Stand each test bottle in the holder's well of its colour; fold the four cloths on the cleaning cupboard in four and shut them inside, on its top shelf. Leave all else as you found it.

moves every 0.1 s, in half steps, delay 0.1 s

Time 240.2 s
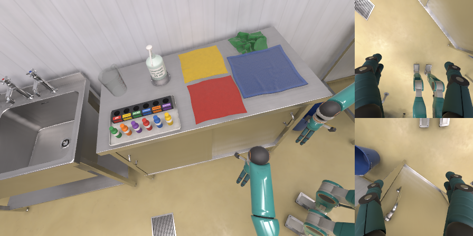C559 R639747350501600500437500423126t500425646i512574647m488574647e707683381 L550731297500600499564500577126t500575645i512426647m488426647e547680223

hold
R492494490502500502500 L501492496502490502500
R478486474503500505500 L504478491505476503500
R469480464506500507500 L503468487507468503500
R469476462506500507500 L503466487507466503500
R469472464506500507500 L503464485507466505500
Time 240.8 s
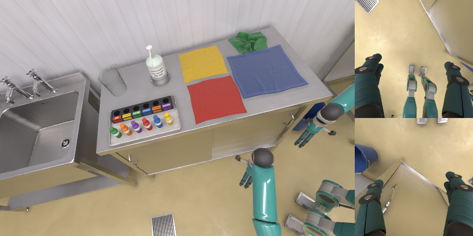C559 R634744345497600503437501423126t500425646i512574647m488574647e702685380 L550726295498600503549498587126t500575645i512426647m488426647e546679220

R470468466506500507500 L505464487507466505500
R471464470506500509500 L503464487507466503500e491472479
R474462473506500509500 L501464487507466503500e490466482
R476462477506500507500 L499462488507464505500e493474485
R477460480506500507500e459486501 L499462488507464503500e493476487
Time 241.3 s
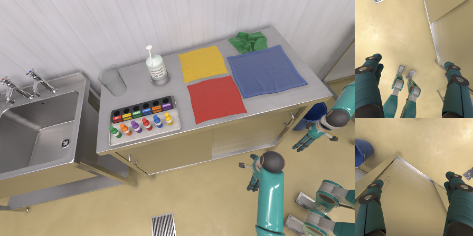C559 R627734337490599509437500423126t500425646i512574647m488574647e690687379 L551716292492599508519493598126t500575645i512426647m488426647e544674215

R479456486506500507500e463466508 L498460490507466503500e493466487
R484454491506500507500e468454511 L498460490507466505500e494466489
R489454496506500507500e474450514 L498460492509466502500e496474491
R487452499506500507500e476456511 L496460491510466500500
R486446501504500507500e478448511 L494458491510468500500e497476486
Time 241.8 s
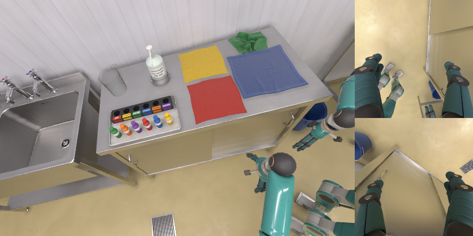C559 R622722334483597515437500423126t500425646i512574647m488574647e681678381 L550705289486598512486486598126t500575645i512426647m488426647e543666211

R483440506506500507500e480438513 L494458491510468500500e496464482
R482436510506500509500e483440508 L494456491512466499500e498462482
R480434511506500509500e485434507 L494456491512466499500
R476430511506500507500e485432505 L494456491510468500500
R474424514506500507500 L492454492510468500500
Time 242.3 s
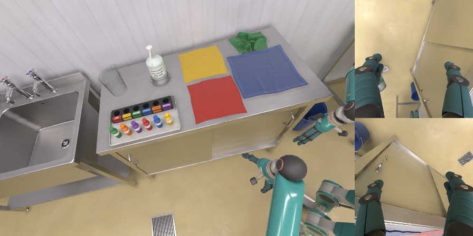C559 R616705336475595520436500423126t500425646i512574647m488574647e676662384 L548693287481597518457476587126t500575645i512426647m488426647e542658207

R475422518506500507500e492434502 L492454490512466499500e503470487
R473420518506500507500e496428501 L494452489512466499500e502458483
R471414519506500509500e495438497 L494450489510468500500e502462489
R472412521508500508500e497444495 L494452491511468502500e501470494
R479434517e502454498 L494464493508474500500
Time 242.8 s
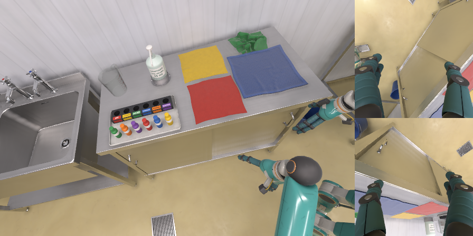C559 R609683341469592525436500423126t500425646i512574647m488574647e673645384 L546680284475595521433468566126t500575645i512426647m488426647e542650204

R492472508502500502500
hold
hold
L500500500
R500494500500500502500 L500494500
R500478500e500492498 L500478500502500502500e504486501
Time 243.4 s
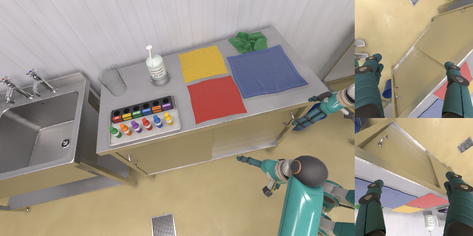C559 R607677343468591527437500423126t500425646i512574647m488574647e673639383 L545677284474594521427466560126t500575645i512426647m488426647e542647203

R500460500500500502500e501478494 L502460500e506472499
R500446498e502466491 L502446500e508460500
R502444498502500502500e504460489 L502442500500500502500e509456502
R502448500e510456490 L500446500e512452497
R502456500e514458489 L502454498e513454495
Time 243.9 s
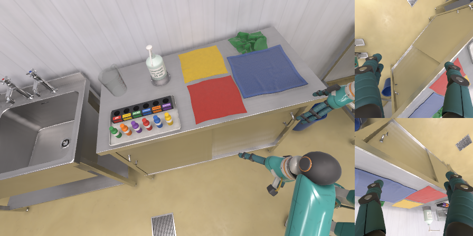C559 R607665343466590528437500423126t500425646i512574647m488574647e674632381 L545665284472593523428464559126t500575645i512426647m488426647e544639204

R500456500e515454486 L502454500500500500500e517452492
R500456500e519452484 L500456500e518448490
R502462500e521458483 L500462500e520452489
R500466500e520464481 L500466500e523458491
R498474500e524470478 L498476500e525462492
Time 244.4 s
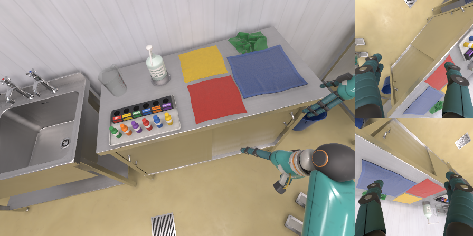C559 R607652343466590528437500423126t500425646i512574647m488574647e678619377 L546652283472593523428464559126t500575645i512426647m488426647e548625202

R496494501497500497500e522482479 L497496503497500497500e525476492
R497510503e510502490 L497512503
R498514502 L498514502
hold
R500488500500500502500
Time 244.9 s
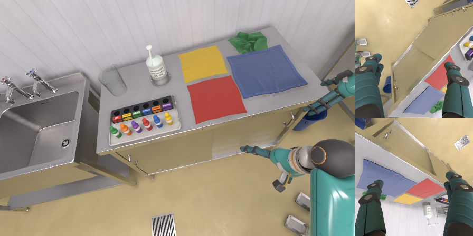C559 R607652343468591527436500423126t500425646i512574647m488574647e682617373 L545652284474594521427467560126t500575645i512426647m488426647e553621201

hold
B500501499
B501503495
B503507489
B505512482
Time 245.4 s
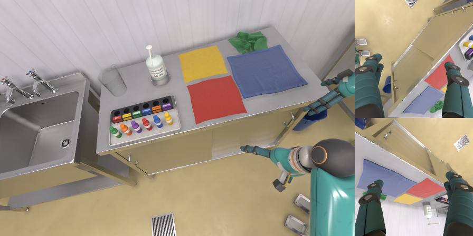C559 R607651343467591527436500423126t500425646i512574647m488574647e682616373 L545650284473594522428466560126t500575645i512426647m488426647e552621201

B507517476
B509521470
B510524464
B512527459
B513530455
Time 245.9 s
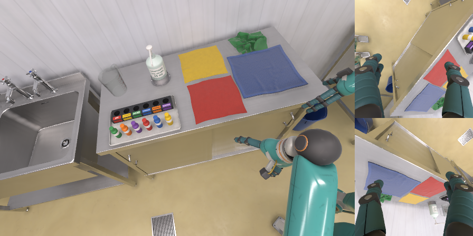C559 R608650345470591530429500430126t500425646i512574647m488574647e685616367 L540650292476594524434466567126t500575645i512426647m488426647e539621209

B514533452
B515534449
B516535446
B517536445
B517537445
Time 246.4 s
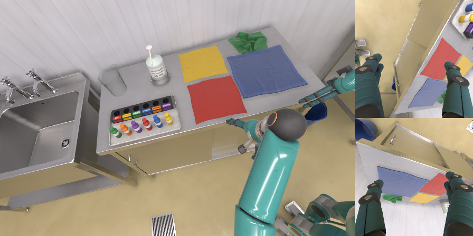C559 R609650348476591535417500444126t500425646i512574647m488574647e690616356 L533650309481594528448466578126t500575645i512426647m488426647e516621228

B516537445
B516536446
B515534448
B515533450
B513530455
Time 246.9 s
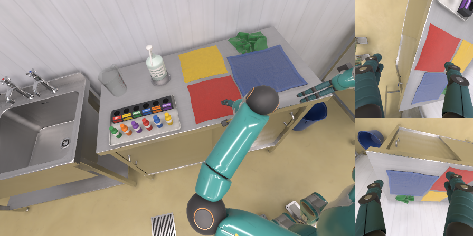C559 R612650351484591539407500463126t500425646i512574647m488574647e692616342 L529650328487594532465466587126t500575645i512426647m488426647e496621252

B512527459
B511525463
B509521468
B507517474
B505513481
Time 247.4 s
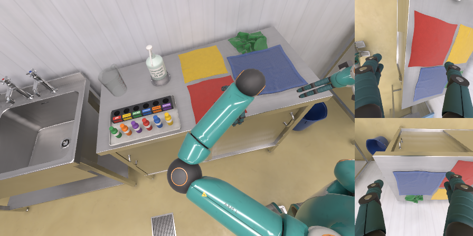C559 R614650353490591541403500477126t500425646i512574647m488574647e692616332 L529650343492594533478466591126t500575645i512426647m488426647e485621273

B503509487
B502505493
hold
B501503500
B502506501
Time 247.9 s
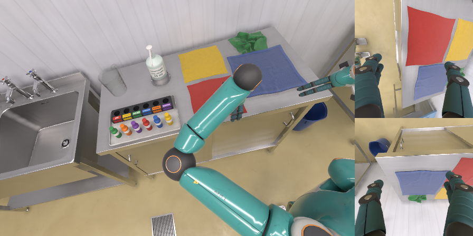C559 R614650354492591542402500481126t500425646i512574647m488574647e691616329 L529650348493594534482466592126t500575645i512426647m488426647e482621279

B504509500
B505512500
B506516500
B507519500
B509521500
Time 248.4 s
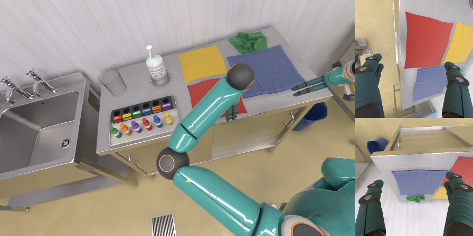C559 R609650355492591541402500481126t500425646i512574647m488574647e686616330 L524650349493594534482466592126t500575645i512426647m488426647e476621280

B510523500
B510526500
B511528499
L498500498 B512530500
B513532500
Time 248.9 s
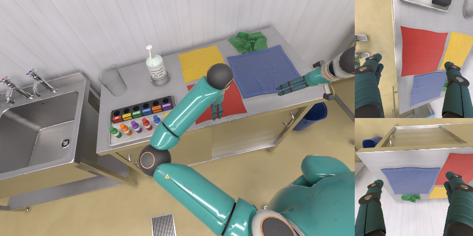C559 R595650358492591542402500481126t500425646i512574647m488574647e672616333 L510650351493594534482466592126t500575645i512426647m488426647e462621283

B514534500
B514535500
B514536500
B515538500
B516539499
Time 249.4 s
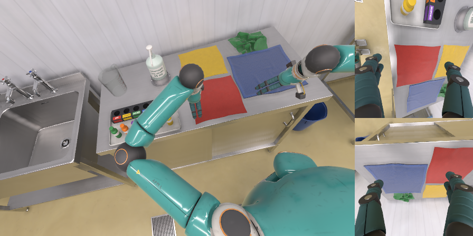C559 R575650361492591542402500481126t500425646i512574647m488574647e652616337 L490650355493594534482466592126t500575645i512426647m488426647e442621287

B516539500
B515539500
B515539500
B516539500
B516539500
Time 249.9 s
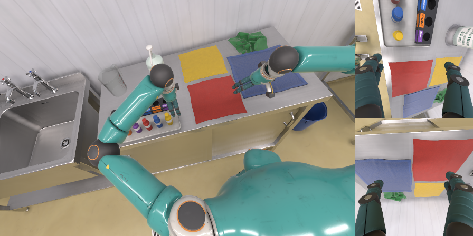C559 R553650366492591542402500481126t500425646i512574647m488574647e630616341 L467650360493594534482466592126t500575645i512426647m488426647e420621291

B515539500
B515538499
B515536499
B514535500
B513533500
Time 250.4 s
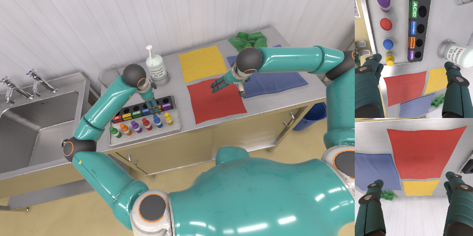C559 R531650370492591542402500482126t500425646i512574647m488574647e608616345 L445650364494594534482465592126t500575645i512426647m488426647e398621296

B513531500
B512530500
B511528500
B510525500
B509523500
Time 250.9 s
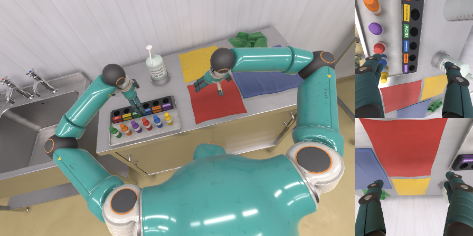C559 R513650374492591542402500482126t500425646i512574647m488574647e590616349 L427650368494594534482466592126t500575645i512426647m488426647e380621299

B508520500
B507517500
B506515500
B505512500
B503509500
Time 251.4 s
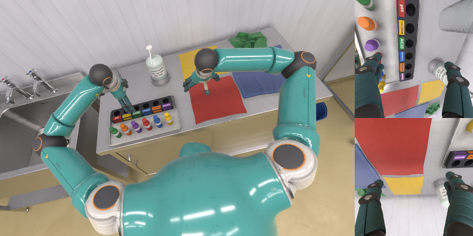C559 R502650376492591542402500482126t500425646i512574647m488574647e579616351 L416650370494594534482466592126t500575645i512426647m488426647e369621301

B502505500
hold
hold
hold
hold
